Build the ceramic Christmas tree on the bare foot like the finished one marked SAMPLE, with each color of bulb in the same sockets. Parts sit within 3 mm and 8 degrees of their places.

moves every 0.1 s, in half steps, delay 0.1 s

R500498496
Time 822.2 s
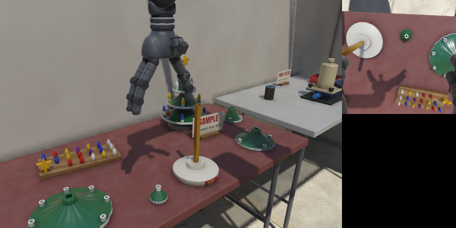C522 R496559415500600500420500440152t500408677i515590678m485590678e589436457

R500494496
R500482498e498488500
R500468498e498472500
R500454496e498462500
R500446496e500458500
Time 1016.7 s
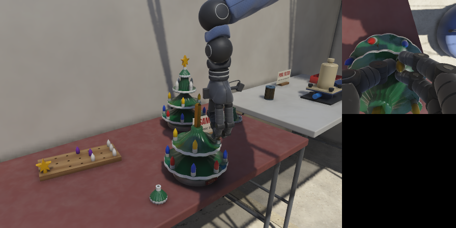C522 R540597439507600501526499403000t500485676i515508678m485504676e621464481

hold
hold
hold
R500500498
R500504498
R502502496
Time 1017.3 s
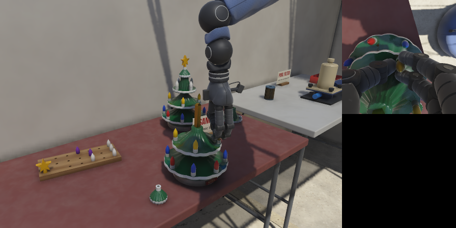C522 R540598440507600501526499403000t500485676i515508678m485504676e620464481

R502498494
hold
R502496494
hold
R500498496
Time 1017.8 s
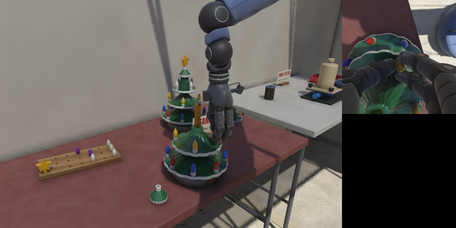C522 R540598439507600501526499403000t500485676i515508678m485504676e620464481

hold
hold
hold
Rt500502499i500499499m500503500
Rt500497500i500506500m500510501
Rt500494501i500511501m500515502
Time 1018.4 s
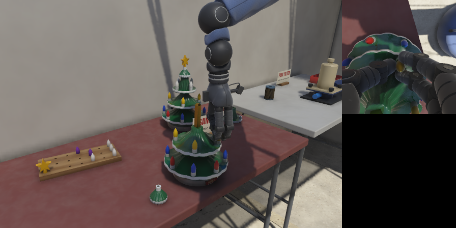C522 R539598439507600501526499403000t500485676i515509678m485506676e619464481

Rt500494501i500511501m500514502
Ri500509500m500512501
Rm500506501
Ri500501500m500501500
R502492498i500499500
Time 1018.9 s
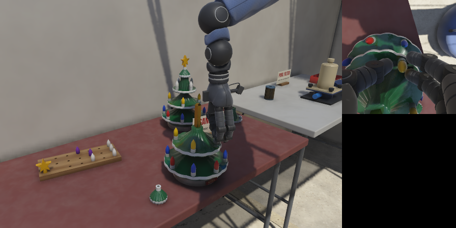C522 R539598439507600501526499403020t500479677i515521678m485522678e619464481

R502472498m500498500
R502448498t500495500i500503500m500503500
R506426506500498502500t500487500i500512500m500512500
R515416515500496502500t500487500i500513500m500512500
R533430534498494504500e599508479
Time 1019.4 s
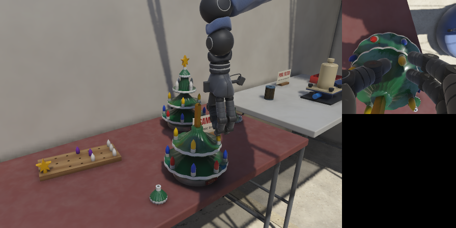C522 R540586440505600501527499404034t500471677i515527678m485527678e629463479

R544454547498492506500i500504500e614522467
R537484543498492506500e594522473
R524502530500494506500e559508482
R511508513500496502500e527504490
Re508502497
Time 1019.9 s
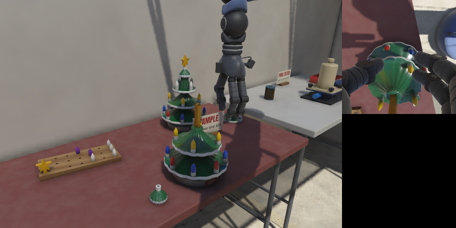C522 R548580449500600500532500405046t500465677i515533678m485533678e647466474

hold
hold
R504496498
hold
hold
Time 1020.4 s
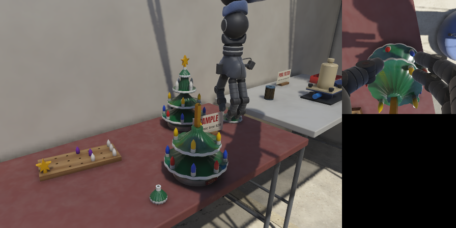C522 R548580449500600500533499406046t500465677i515533678m485533678e648466474

R502496496
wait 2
R502498498
hold
R498500494500502498500t500509500i500491500m500491500
R491502485498504496500t500513500i500488500m500487500
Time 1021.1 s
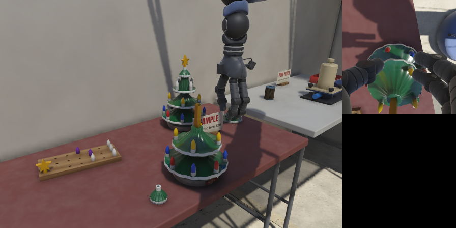C522 R548580449500600500533499406046t500465677i515533678m485533678e648466474

R478508472493508492500t500509500i500492500m500492500
R467514460489512489500t500504499i500497499m500497499
R461518455487514485500t500503500i500497500m500497500
R463520457487514487500t500503499i500498499m500497499
R474522468489510491500t500506498i500496499m500495499
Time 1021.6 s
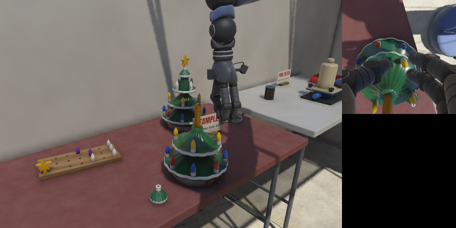C522 R542583442508599492524490404024t500476676i515523678m485523678e631463479

R489524481494506494500t500501500i500498500m500499500
R497516490t500502500i500499500m500499500
R502506494t500504499i500497499m500497499
Rt500499501i500500501m500500501
Ri500500501m500501501
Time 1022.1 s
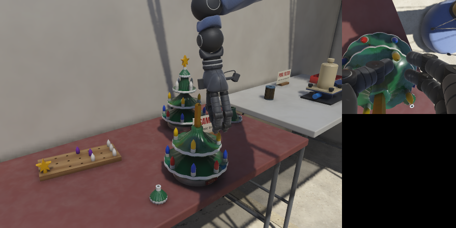C522 R538589438513598486519484403014t500482675i515519677m485518677e621463481

hold
hold
hold
R498498498
hold
hold
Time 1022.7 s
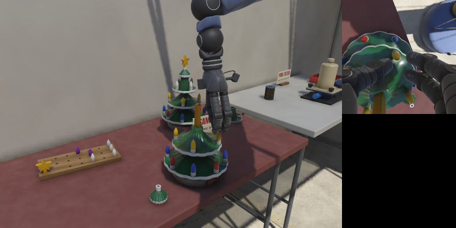C522 R538589438513598487519484403018t500479677i515520678m485520678e620463481

hold
R502508496
R500522496
R500530498
R500530498t500501500i500499500m500499500
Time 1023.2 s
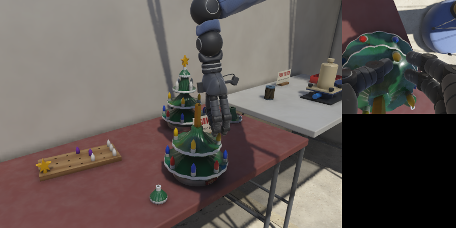C522 R537593438513598487519484403018t500479677i515520678m485520678e618464481

R502520496t500504499i500497499m500497499
R502510496t500501500i500499500m500499500
Ri500499500m500499500
hold
Rt500504500i500496500m500496500
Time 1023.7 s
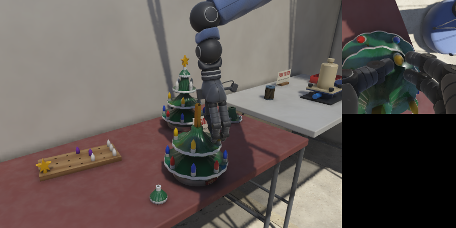C522 R538597437513598487519484403015t500481677i515518678m485518678e617464481

Rt500505500i500495500m500495500
Rt500505500i500495500m500495500
R502498498t500502500i500499500m500495500
Rt500499500m500495500
Rt500499500m500495500
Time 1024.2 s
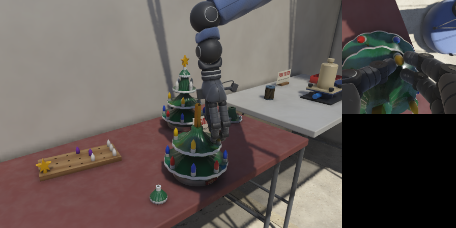C522 R538597437513598487519484403007t500484677i515516678m485511678e617464481

Rt500502499i500498499m500499499
Rt500507498i500496499m500498499
Rt500510497i500493498m500497498
Rt500509496i500492497m500496498
Rt500508497i500491497m500496498
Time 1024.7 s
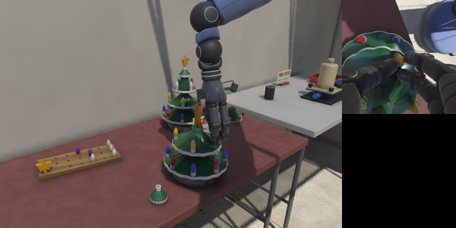C522 R538597437513598487519484403002t500487676i515516679m485507676e617464481

Ri500490496
hold
hold
hold
hold
R502496502
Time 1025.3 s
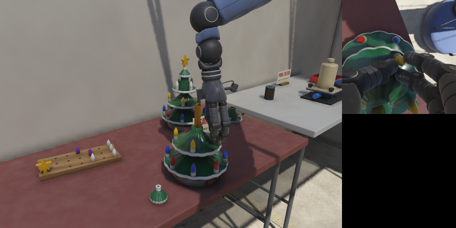C522 R538597437513598487519484403000t500487676i515516678m485505675e617464481

R502496504
R502498506
R502498504
R502496502
hold
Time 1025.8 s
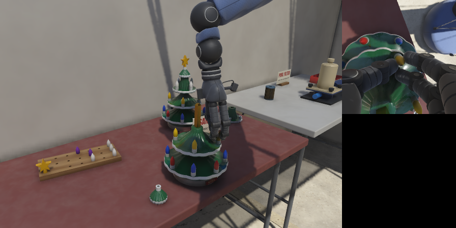C522 R538597439513598486519484403000t500487676i515516678m485505675e618464481

hold
hold
Rt500503499i500495498
R502498498t500501500i500499500
Rt500499500i500501500m500502500
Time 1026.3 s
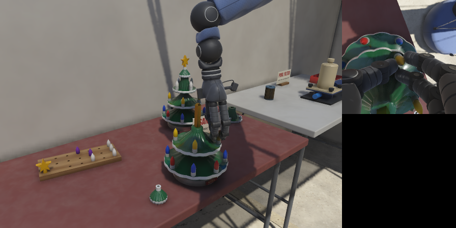C522 R538597439513598487519484403001t500487676i515517679m485505675e618464481

Rt500497500i500503500m500503500
Rt500496499i500504499m500505500
Rt500493499i500506499m500510501
Rt500495500i500503500m500511502
Rt500496501i500499500m500509502
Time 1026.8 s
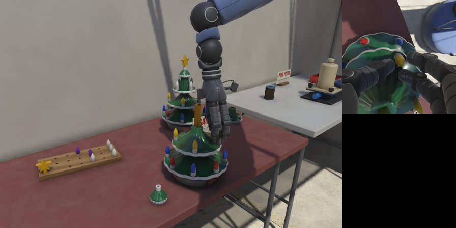C522 R538597439513598487519484403013t500481676i515522678m485512676e618464481

R502486496i500498500
R502468496m500503501
R502446500t500491500i500508500m500511501
R504426502500498502500t500487500i500513500m500515501
R515424511504494506500
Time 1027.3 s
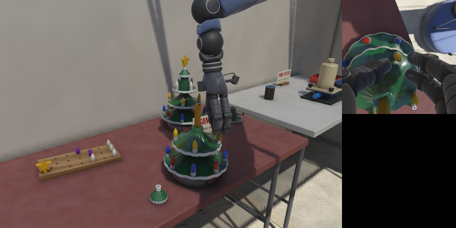C522 R538587440512598487519485403032t500472677i515527678m485526678e624463480

R532440526511490509500
R541460535515486513500
R543478535515484513500t500499500
R532494530511488511500e576516476
R519508519507492508500e549514482
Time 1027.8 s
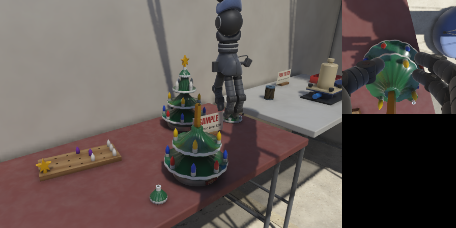C522 R547578448502600498531497405045t500465677i515533678m485533678e645465475

R509512507504496504500e523512490
Re510500497
hold
hold
R504496498
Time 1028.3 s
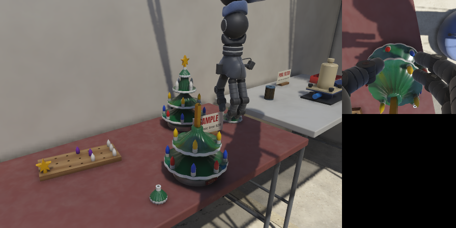C522 R548580449501600500533499406045t500465677i515533678m485533678e647466474

hold
hold
hold
hold
B502500496
B508499483
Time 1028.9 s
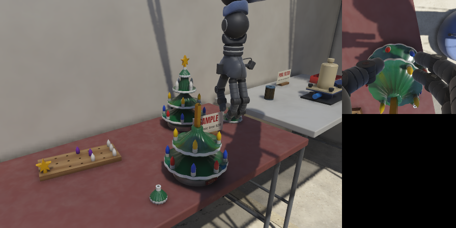C522 R549580450501600500532500405045t500465677i515533678m485533678e648466474

R502498498 B516497466
B523494450
B527493440
B529493434
B529493435
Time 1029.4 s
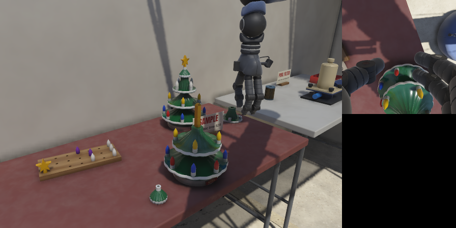C522 R570580463501600499515499401045t500465677i515533678m485533678e672466468

B526493442
B521495454
B513497471
hold
hold
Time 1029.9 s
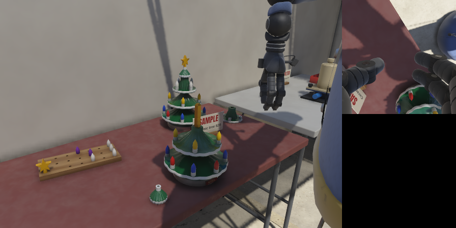C522 R588580470500600499501499400045t500465677i515533678m485533678e690466461

hold
hold
hold
R498504524
R494510553
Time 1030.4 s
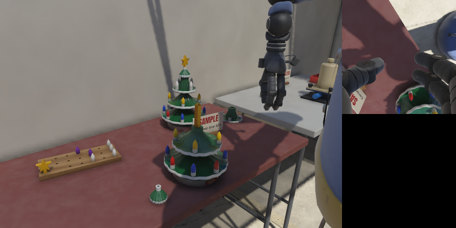C522 R588580472500600500501500400045t500465677i515533678m485533678e689466461

R490516579
R487522597500498500500
R488524607
R488522609
R488522609
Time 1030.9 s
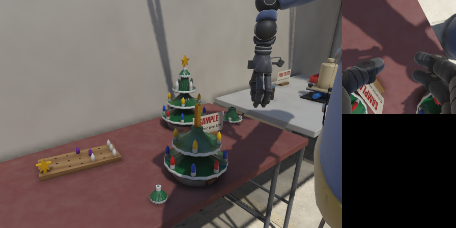C522 R585587498501600498502498400045t500465677i515533678m485533678e680464468

R486522609504498502500
R488522609
R488522607502498500500
R486522609502498500500e431494537
R486522609e425494538
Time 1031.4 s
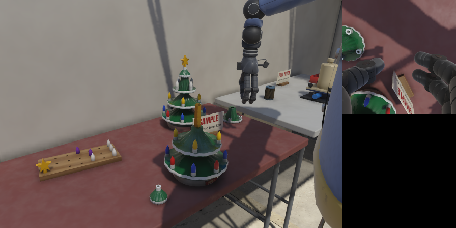C522 R582594527501600498503498400045t500465677i515533678m485533678e665463477

R486522609e420496534
R488522607504498500500e414502534
R488524605
R487526597
R491528569
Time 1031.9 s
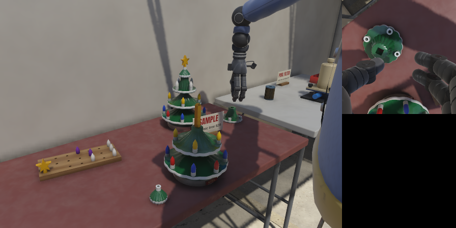C522 R579602556501600498504498400045t500465677i515533678m485533678e643463486

R495526538
R501516514
hold
hold
hold
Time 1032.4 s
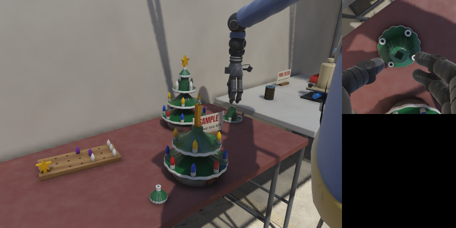C522 R579606562501600499504499400046t500465677i515533678m485533678e638465487

R502510498
R502524500
R504536500
R502540498
R504538496500500502500
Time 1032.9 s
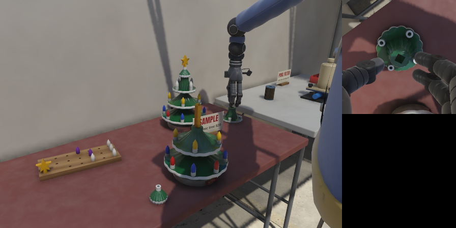C522 R579612562501600499504499400046t500465677i515533678m485533678e636467488

R502532496
R502520498
R500510498
hold
hold
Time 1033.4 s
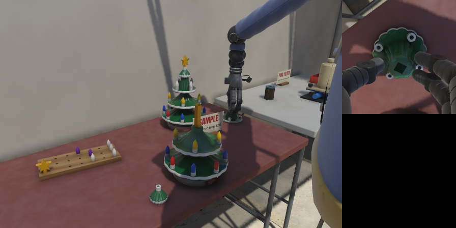C522 R579619562500600499504499400046t500465677i515533678m485533678e633471488

Rt500505500i500496500m500495500
Ri500495500m500494500
Rt500505500i500495500m500494500
Rt500505500i500495500m500494500
Rt500505500i500495500m500494500
Rt500505500i500495500m500494500
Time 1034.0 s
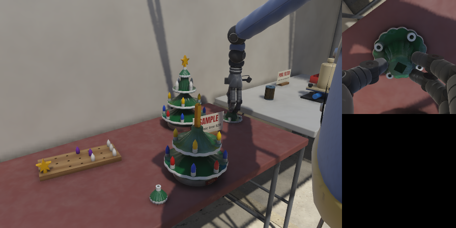C522 R579619562500600499504499400032t500472677i515527678m485526678e633471488

Rt500500499i500499500m500499500
Rt500508497i500495498m500493497
Rt500517494i500489496m500487495
Rt500523491i500484494m500483493
Ri500485495m500483494
Rt500521492
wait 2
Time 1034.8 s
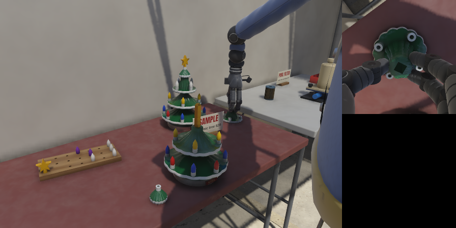C522 R579619562500600499504499400027t500475676i515525677m485524678e633471488

hold
hold
R502492496
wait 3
R500478498
R500458496e498486502
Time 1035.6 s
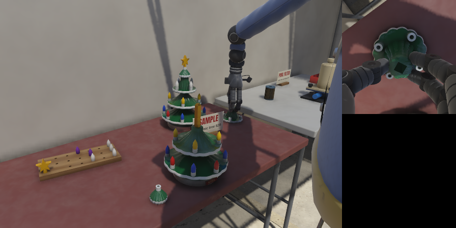C522 R579619562500600499504499400027t500475676i515525677m485524678e634471488

R497432490e512474499
R494414478500502500500e526472496
R485406461500506500500e534470493
R476410444500508500500
R467420428500510498500
